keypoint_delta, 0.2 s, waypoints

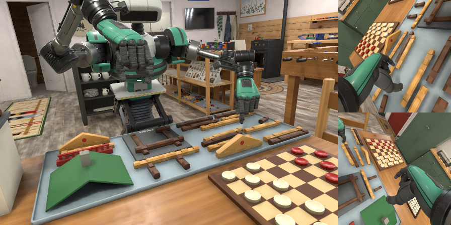R -88 84 528, 0 100 0, 85 0 -52, 42, tips 15 8 125, 15 86 126, 6 44 74, -10 40 66, -22 39 59. L 242 284 759, -4 100 9, 11 -8 99, 41, tips 15 -8 124, 15 -85 125, 6 -44 74, -10 -40 66, -22 -39 59. Base. Camera 340, -2 32 95, 100 6 0

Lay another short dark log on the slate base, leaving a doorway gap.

R500500500504500497496500502t500500500i499500500m500500499r500500500l500500499 L537501522520504484492499499t500499500i500501500m500500500r500500500l501501500 B500500500
